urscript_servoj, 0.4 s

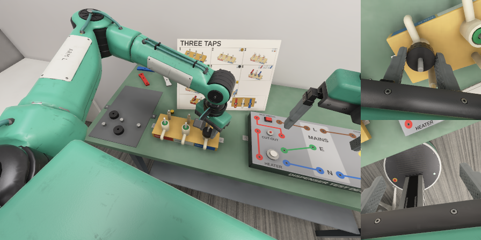R joints 114 45 -84 127 -63 97 -95, 395 -156 288, 0 0 -100, 0 -100 0, 110. L joints 97 30 -104 120 90 -78 -113, 449 73 73, -1 0 -100, 38 93 0, 41. Torso joints 615. Base. Head 25 52. Camera 122 31 544, 55 26 -79, 43 -90 0
servoj([1.9851, 0.7841, -1.4705, 2.2224, -1.0976, 1.6960, -1.6575]) # right
rq_move(0) # right
servoj([1.6950, 0.5258, -1.8146, 2.1010, 1.5759, -1.3647, -1.9672]) # left
rq_move(160) # left
set_torso([0.615])
set_base([0.000, 0.000, 0.0000])
set_head([0.4406, 0.9079])

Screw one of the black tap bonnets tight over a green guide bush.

servoj([1.6946, 0.5292, -1.8137, 2.1030, 1.5701, -1.3629, -2.7494]) # left
rq_move(171) # left
set_base([0.000, 0.000, -0.0003])
